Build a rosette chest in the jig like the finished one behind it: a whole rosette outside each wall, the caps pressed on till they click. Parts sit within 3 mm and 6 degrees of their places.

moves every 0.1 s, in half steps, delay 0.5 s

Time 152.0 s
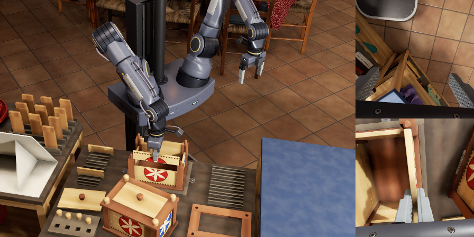C538 R493796560500600500484500401007e447687599 L594768667500600500577500564110e566674731

R499526502
R500536503
R500538503
R499530502
R499518502
R499506502
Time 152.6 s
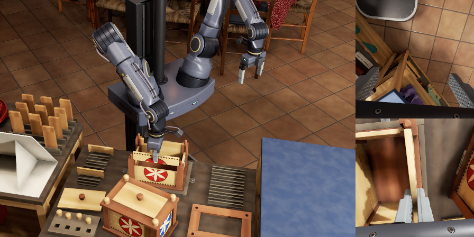C538 R493798560500600500484500401007e448688597 L594768667500600500577500564110e566674731

hold
hold
hold
R499500502500500500514
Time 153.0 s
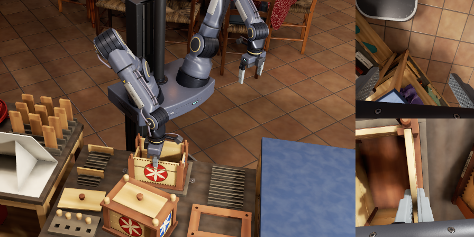C538 R493806560500600500484500401007e449691594 L594768667500600500577500564110e566674731

hold
hold
hold
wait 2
R499480502
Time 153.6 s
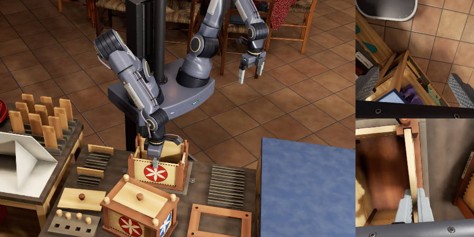C538 R493806560500600500484500401007e449691594 L594768667500600500577500564110e566674731

R499460502
R499434502
R494418501e483470548
R464428507
R426450513
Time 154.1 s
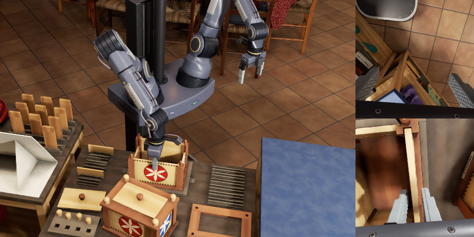C538 R493806560500600500484500401021e449691594 L594768667500600500577500564110e566674731

R397478518
R380500520
R373520523
R373530523
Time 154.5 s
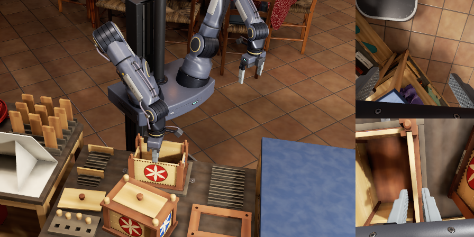C538 R492792560500600500484500401021e445684605 L594768667500600500577500564110e566674731

R374540521
R377548521
R383558520
R387568518
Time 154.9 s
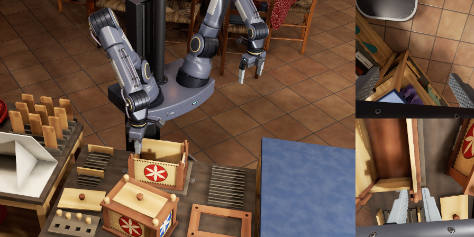C538 R469789564500600500484500401021e441679618 L594768667500600500577500564110e566674731

R409578515e454540459
R435580512e452546457
R464564507
R485544503
